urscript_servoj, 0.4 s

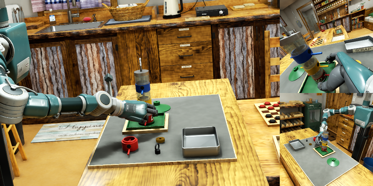R joints 61 57 -85 105 -144 15 -76, 576 -68 82, 10 82 -57, 99 -12 0, 72, tips 15 3 124, 24 90 125, 6 90 125, -10 40 66, -21 39 59. Torso joints 729. Base. Camera 790 -1611 644, -13 95 -30, 99 11 -10
servoj([1.0606, 1.0024, -1.4878, 1.8284, -2.5139, 0.2555, -1.3322])
rq_move(64)
set_thumb([0.015, 0.003, 0.124])
set_index([0.024, 0.090, 0.125])
set_middle([0.006, 0.090, 0.125])
set_ring([-0.010, 0.040, 0.066])
set_little([-0.021, 0.039, 0.059])
set_torso([0.729])
set_base([0.000, 0.000, 0.0000])

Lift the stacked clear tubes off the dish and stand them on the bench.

servoj([1.0377, 0.9780, -1.4573, 1.8325, -2.5404, 0.2871, -1.3162])
rq_move(65)
set_thumb([0.015, 0.004, 0.124])
set_middle([0.007, 0.090, 0.125])
set_little([-0.021, 0.040, 0.059])
set_base([0.000, 0.000, -0.0002])
